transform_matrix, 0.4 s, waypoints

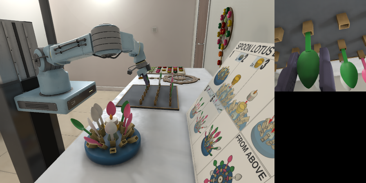R 531 183 71, 33 0 -94, 0 100 0, 31. Camera 663 -674 315, -21 92 -33, 98 21 -4
matrix: -0.943 -0.002 0.334 0.531 -0.001 1.000 0.004 0.183 -0.334 0.004 -0.943 0.071; gripper: 0.031

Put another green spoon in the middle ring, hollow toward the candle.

matrix: -0.943 0.003 0.332 0.537 0.003 1.000 0.002 0.160 -0.332 0.003 -0.943 0.117
